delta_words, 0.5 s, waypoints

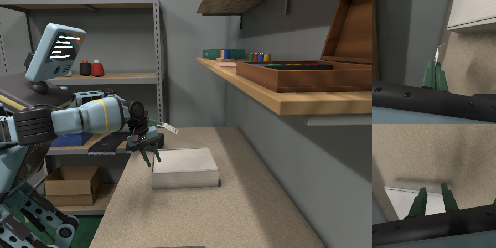R -127 406 940, 32 94 8, -92 33 -21, 30. L -145 384 1375, 98 20 -9, -20 98 1, 0. Base. Camera 561, 0 27 96, 100 1 0

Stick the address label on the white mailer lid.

R right 0 tipaway 0 L right 59 down 4 near 196 tipaway 1 ccw 7 tipleft 9 open 2 B500500500
